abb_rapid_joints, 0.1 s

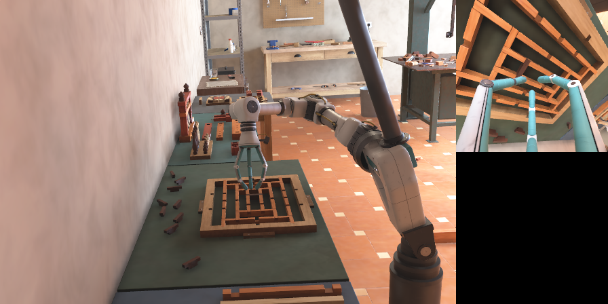R joints 139 74 -110 107 -64 85 120, 522 -259 67, 0 34 -94, -4 94 34, 31, tips 0 -21 199, 18 11 200, -19 11 200. Torso joints 125. Base. Camera 549 1380 710, 3 -96 -29, -100 -1 -6
MoveAbsJ [138.6,74.4,-109.9,107.4,-63.9,85.3,120.1], vmax, fine, tool0;
g_MoveTo 30.6;
Set_thumb [0.0,-21.2,199.3];
Set_index [18.5,11.0,199.8];
Set_middle [-19.4,11.3,200.0];
Set_torso [125.1];
Set_base [0.0,0.0,0.0];

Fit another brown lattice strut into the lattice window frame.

MoveAbsJ [138.1,63.6,-109.0,106.1,-64.0,82.3,122.1], vmax, fine, tool0;
Set_thumb [0.0,-20.9,199.4];
Set_index [18.4,10.9,199.4];
Set_middle [-18.3,10.9,199.7];
Set_torso [124.3];
Set_base [-0.1,0.1,0.0];
